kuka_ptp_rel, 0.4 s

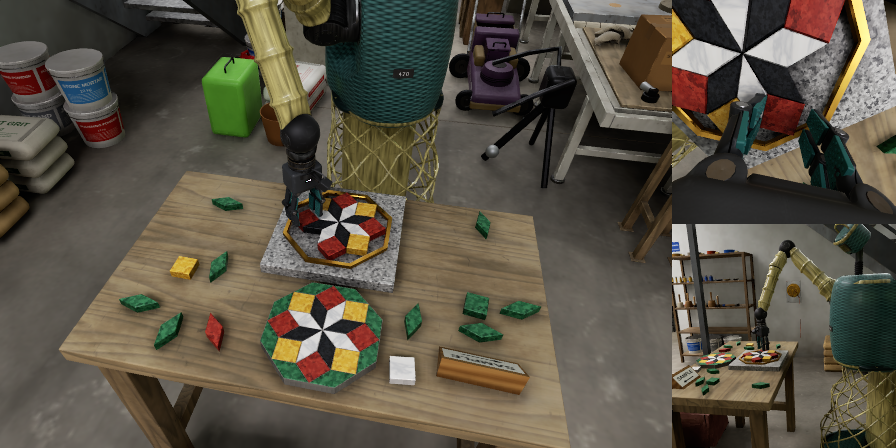R joints 143 23 4 124 129 28 7, 593 -302 74, -1 0 -100, 49 -87 0, 55. Torso joints 634. Base. Camera 1458 -282 852, -72 5 -69, 6 100 1

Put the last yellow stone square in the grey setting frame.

PTP_REL {A1 1.27, A2 5.28, A3 -2.78, A4 -5.08, A5 1.99, A6 4.81, A7 -0.30}
GRIP(67.9)
